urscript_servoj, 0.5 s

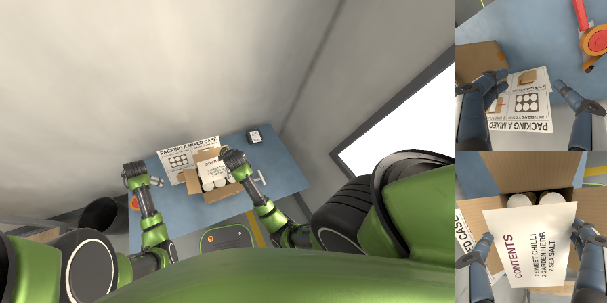R joints -25 -8 117 -12 -65 -164, 468 -71 353, 11 2 -99, -98 -17 -11, 126, tips 0 -72 145, 12 71 146, -12 71 146. L joints 16 -5 111 -22 -86 -122, 438 334 314, 3 -21 -98, 28 94 -19, 73, tips 0 45 145, 12 -44 147, -12 -45 147. Torso joints 838. Base. Camera 100 -11 1113, 51 -9 -86, -17 -99 0
servoj([-0.4303, -0.1342, 2.0466, -0.2098, -1.1307, -2.8701]) # right
rq_move(1) # right
set_thumb([0.000, -0.072, 0.145]) # right
set_index([0.012, 0.071, 0.146]) # right
set_middle([-0.012, 0.071, 0.146]) # right
servoj([0.2745, -0.0919, 1.9438, -0.3842, -1.5082, -2.1352]) # left
rq_move(107) # left
set_thumb([0.000, 0.045, 0.145]) # left
set_index([0.012, -0.044, 0.147]) # left
set_middle([-0.012, -0.045, 0.147]) # left
set_torso([0.838])
set_base([0.000, 0.000, 0.0000])

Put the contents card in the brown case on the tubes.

servoj([-0.4284, -0.1543, 1.8924, -0.2248, -0.9570, -2.8258]) # right
rq_move(31) # right
set_thumb([0.000, -0.061, 0.149]) # right
set_index([0.012, 0.062, 0.149]) # right
set_middle([-0.012, 0.063, 0.148]) # right
set_index([0.012, -0.045, 0.147]) # left
set_base([0.000, 0.000, 0.0002])
